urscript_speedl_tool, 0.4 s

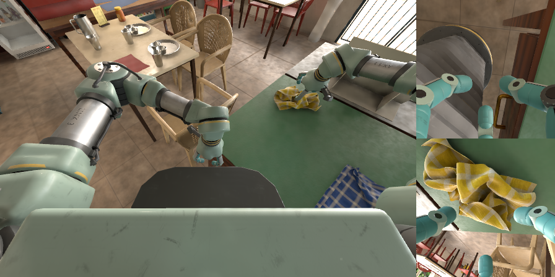R 458 444 549, 20 85 48, -97 12 20, 71, tips 0 -44 146, 37 22 147, -38 22 146. L 1 512 225, -5 100 1, 19 0 98, 36, tips 0 26 147, 22 -13 147, -22 -13 147. Base. Head 0 58. Camera 1390, 0 85 53, 100 0 0

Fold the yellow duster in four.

speedl(in_tool([-0.025, -0.009, 0.062, -0.02, -0.25, -0.41]), a=5) # right
rq_move(152) # right
set_thumb([0.000, 0.015, 0.000]) # right
set_index([-0.011, -0.007, 0.000]) # right
set_middle([0.011, -0.004, 0.000]) # right
speedl(in_tool([0.000, 0.000, 0.000, 0.00, 0.00, 0.00]), a=5) # left
rq_move(191) # left
set_thumb([0.000, 0.000, 0.000]) # left
set_index([0.000, 0.000, 0.000]) # left
set_middle([0.000, 0.000, 0.000]) # left
set_base([0.000, 0.000, 0.000])
set_head([0.00, 0.00])
